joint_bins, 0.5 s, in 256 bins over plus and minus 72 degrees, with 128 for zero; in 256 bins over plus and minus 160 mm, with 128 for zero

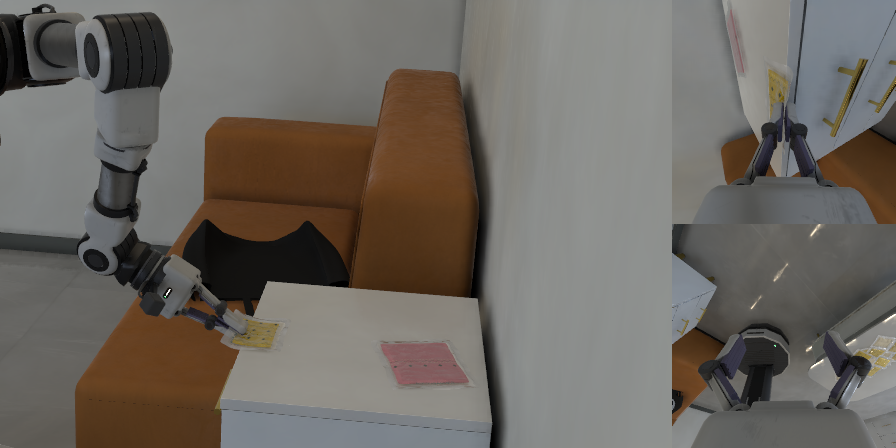R joints 126 0 67 0 -58 0, 680 -248 193, 0 0 -100, 0 -100 0, 96. L joints 104 -10 130 45 75 -67, 466 347 10, 60 61 -51, -36 -36 -86, 1. Torso joints 518. Camera 1651 -519 643, -71 63 -30, 65 76 6

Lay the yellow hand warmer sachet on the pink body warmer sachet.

128 128 128 128 128 128 255 148 130 139 126 121 123 0 128
